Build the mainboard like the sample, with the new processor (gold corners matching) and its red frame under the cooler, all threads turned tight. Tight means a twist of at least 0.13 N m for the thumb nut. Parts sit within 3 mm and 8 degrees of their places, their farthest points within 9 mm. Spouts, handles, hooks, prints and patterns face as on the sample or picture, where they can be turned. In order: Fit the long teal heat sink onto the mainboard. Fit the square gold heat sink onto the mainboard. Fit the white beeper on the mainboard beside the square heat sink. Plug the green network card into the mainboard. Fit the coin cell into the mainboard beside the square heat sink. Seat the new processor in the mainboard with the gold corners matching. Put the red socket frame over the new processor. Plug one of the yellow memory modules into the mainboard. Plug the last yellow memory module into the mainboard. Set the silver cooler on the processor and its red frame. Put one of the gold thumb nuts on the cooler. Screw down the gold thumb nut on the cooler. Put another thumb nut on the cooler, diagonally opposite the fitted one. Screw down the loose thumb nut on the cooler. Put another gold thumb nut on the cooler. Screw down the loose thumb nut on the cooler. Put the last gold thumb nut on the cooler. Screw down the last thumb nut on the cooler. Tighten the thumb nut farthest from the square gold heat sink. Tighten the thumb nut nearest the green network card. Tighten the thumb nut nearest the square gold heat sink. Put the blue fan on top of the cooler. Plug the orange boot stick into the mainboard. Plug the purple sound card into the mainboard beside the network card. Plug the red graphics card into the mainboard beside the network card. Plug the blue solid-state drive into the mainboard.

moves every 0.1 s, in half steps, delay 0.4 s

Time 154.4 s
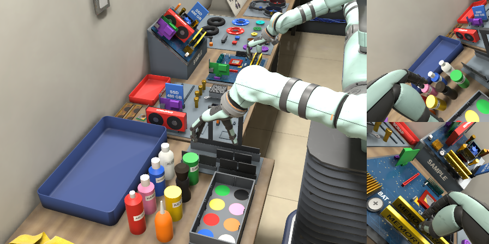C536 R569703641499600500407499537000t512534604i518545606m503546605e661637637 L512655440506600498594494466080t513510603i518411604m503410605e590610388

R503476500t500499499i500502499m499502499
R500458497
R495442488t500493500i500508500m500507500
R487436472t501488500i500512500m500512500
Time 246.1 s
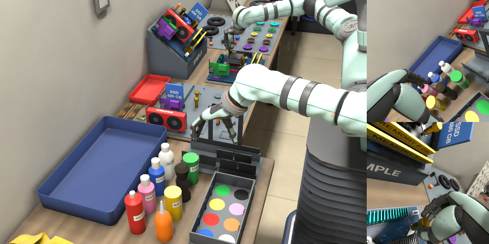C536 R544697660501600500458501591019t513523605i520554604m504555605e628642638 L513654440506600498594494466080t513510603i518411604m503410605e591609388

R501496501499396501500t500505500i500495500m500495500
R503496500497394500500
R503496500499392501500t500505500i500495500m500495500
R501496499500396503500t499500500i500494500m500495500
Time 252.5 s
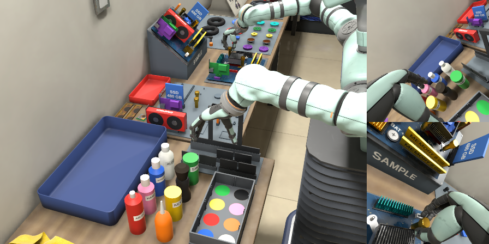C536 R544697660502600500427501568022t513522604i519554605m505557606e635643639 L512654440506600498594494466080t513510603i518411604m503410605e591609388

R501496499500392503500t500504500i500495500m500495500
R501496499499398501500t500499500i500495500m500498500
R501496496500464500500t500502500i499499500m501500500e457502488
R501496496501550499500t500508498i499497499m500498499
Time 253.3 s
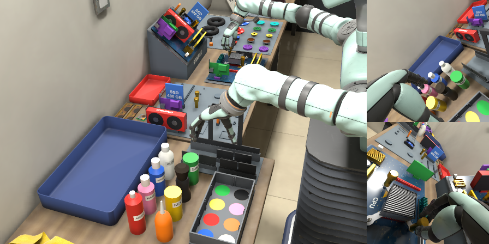C536 R544697660500600500421500438014t513524605i520550606m505551605e622653636 L512655441506600498594494466080t513510603i518411604m503410605e591609388

R497496497500604503500
R499494499500606503500
R497494500501608501500
R499494501503610500500
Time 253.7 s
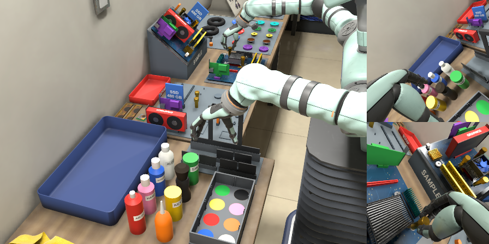C536 R545697660502600500400502510011t511528604i521550605m505551605e637644639 L513654440505600498594494466080t513510603i518411604m503410605e591609388

R499496501503610500500
R499496501503610500500t506515495m500493497e411508477
R500494503503610500500t503507498i499497499m500497499
R500494503503606500500t501500500i500501500m500501500
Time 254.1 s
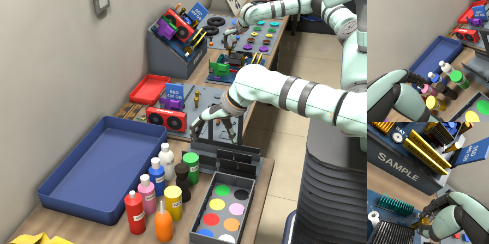C536 R544697660501600499437501578010t511528604i520549605m504551605e633642639 L512654440506600498594494466080t513510603i518411604m503410605e591609388

R500494500503544500500t500499500i500502500
R501494499503456500500t501499500i500503500m500502500
R503496500501408501500t501498500i500503500m500501500
R504496498501394501500t501496500i500504500m500504500
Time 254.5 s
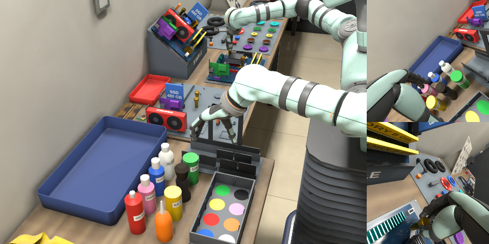C536 R544697660500600499515501599010t510527605i520549605m504550605e616644635 L512654440506600498594494466080t513510603i518411604m503410605e591609388

R503496500500392500500t501495500i500505500m500505500
R501496499500392500500t502497500m501503500
R500496497499392501500
R501496499499390501500e541488505
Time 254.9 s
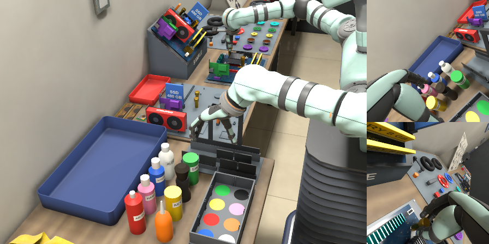C536 R544697660500600499501501600015t510525605i520552605m504553605e619644636 L512654440506600498594494466080t513510603i518411604m503410605e591609388

R504496501499392501500t501501500
R503494503499398504500t500502500
R500494503499398504500t500506500i500496500m500495500
R500496500499394501500t500506500
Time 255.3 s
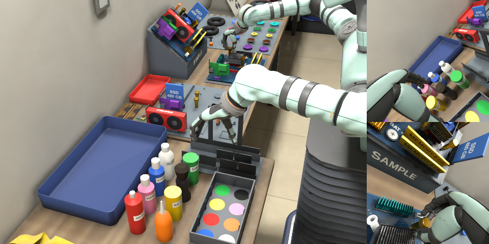C536 R544697659502600500428501569023t512521605i520556605m505557605e635642639 L512654440506600498594494466080t513510603i518411604m503410605e591609388

R503496500500392500500t500506500i500496500m500495500
R501496499499392501500t500501500i500496500m500495500
R501496496499418501500i500496500m500497500
R502496494500462500500t500505498i499499499m500499499
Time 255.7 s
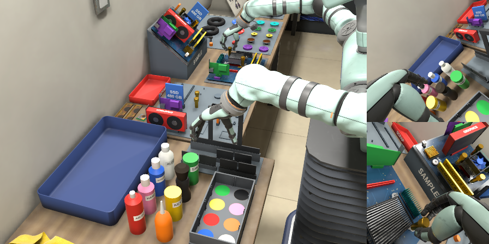C536 R545697660501600500400501497021t512523605i520556605m505556605e636645639 L512654440506600498594494466080t513510603i518411604m503410605e591610388

Rt501513496i499498499m500498498
R504496498t501519494i499495498m500495497
Rt502518494i499494498m500494497
R501496496503502500500m500493497
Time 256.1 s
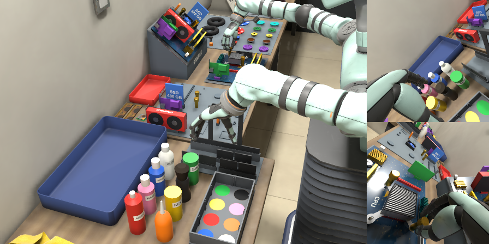C536 R544697660499600499428499431014t513525605i521551605m505551606e618653635 L512654441506600498594494466080t513510603i518411604m503410605e591610388

R501496496501530499500
R500494497501574499500t501516494
R500494497500600500500
R500496497501606501500
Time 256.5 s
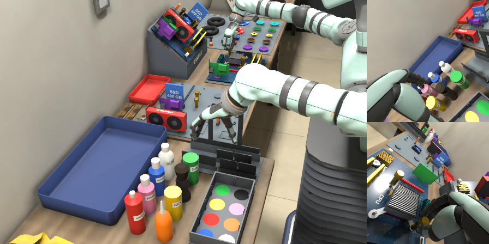C536 R545697660500600499431499428011t513528604i520551605m505552605e616653634 L513654441505600498594494466080t513510603i518411604m503410605e591610388

R499496499501606501500
R497496497500606503500t505516495m499492497
R497496497499608501500
R497496500499608501500t508516495i499496499
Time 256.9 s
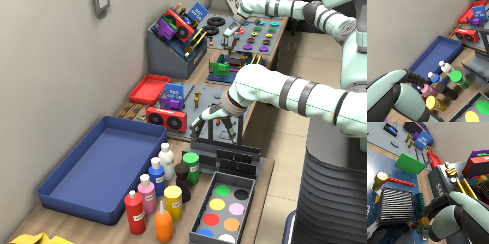C536 R545697660501600500406501467011t511528604i520550604m506552605e631650639 L513654440506600498594494466080t513510603i518411604m503410605e591610388

R499496501501610501500
R499496501501610501500
R499496504503610500500t510516494m499491496
R500496503501610499500t510515495
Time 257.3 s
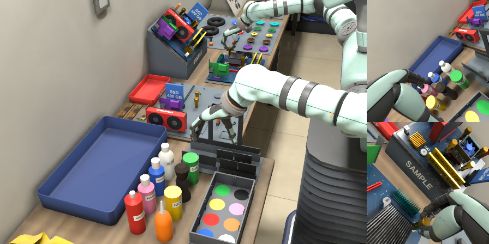C536 R545697659501600500411501545010t508528604i520549604m506552605e638642639 L512654440506600498594494466080t513510603i518411604m503410605e591610388

R500496503501608499500t505508498i499498499m500497499e405506469
R499496501501608499500t501500500i500499500m501502501
R499494501501580499500t501499500i500501500m501504501
R499494499500536497500t503498500i500502500m500504501
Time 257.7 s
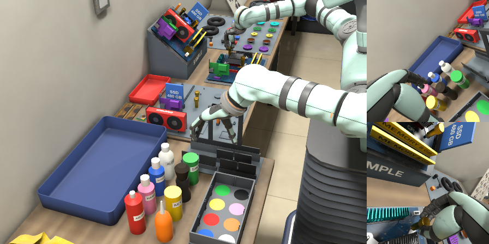C536 R544697660500600499472501596010t508528604i520549604m505551605e626644638 L512654440506600498594494466080t513510603i518411604m503410605e591610388

R501496499500510497500t503499500i500503500m500504500
Rt502498500i500504500m500504500
Rt503495500i500504500m500504500
Rt505495500i500504500m500502500
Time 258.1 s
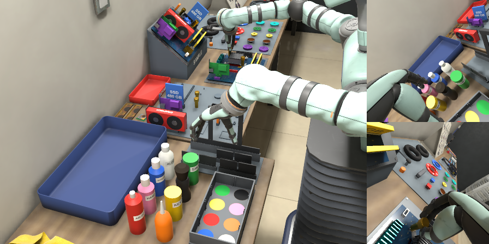C536 R544697660499600500543500590012t505526604i520550605m506552605e609644632 L512654440506600498594494466080t513510603i518411604m503410605e591609388

R500498500500472500500t504497501
R500496500500428500500i500502501
R504494498500400500500t501501500
R504494498499392501500
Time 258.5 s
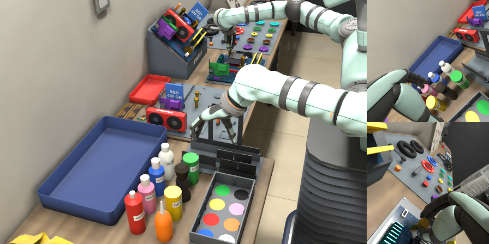C536 R544697660500600500547500588019t508524604i520554605m506557605e607644631 L512654440506600498594494466080t513510603i518411604m503410605e591609388

R504496498499392501500
R503496497500392500500
R501496499500392500500
R501498499497392500500
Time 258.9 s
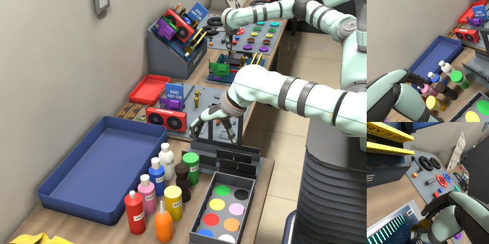C536 R544697660501600500503500600024t512521605i520557605m506558605e618644635 L512655440506600498594494466080t513510603i518411604m503410605e591609388

R503496500499392501500
R504494501500392503500i500498500m500499500
R504494501499392501500t500504500i500494500m500495500
R501496501496392502500
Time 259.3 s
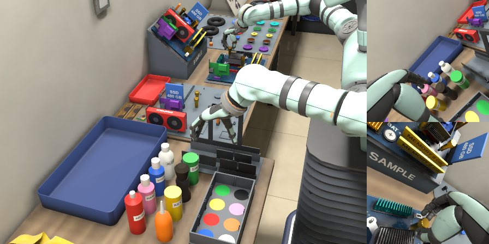C536 R544697660501600501429500571023t512522604i520557606m506558605e635643639 L512654440506600498594494466080t513510603i518411604m503410605e591609388

R500498500497392503500i500494500m500495500
R501498499499392501500t500504500i500494500m500495500
R503496497500448500500t500499500i500494500m500495500
R501496496501536499500i499498499m500495500e540486512
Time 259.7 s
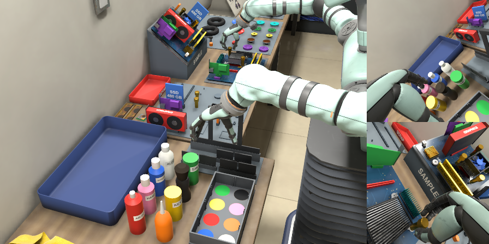C536 R545696660501600501400501497021t512522604i520555606m506556605e636646639 L513654440506600498594494466080t513510603i518411604m503410605e591609388

R504496498501592499500t500501500i499498499m500499500
R506498500503606500500t501509498i499495498m500498498
R503498500501608501500t502515496i499491497m499494496
R501498499500606503500t502518494i498489496m499491495
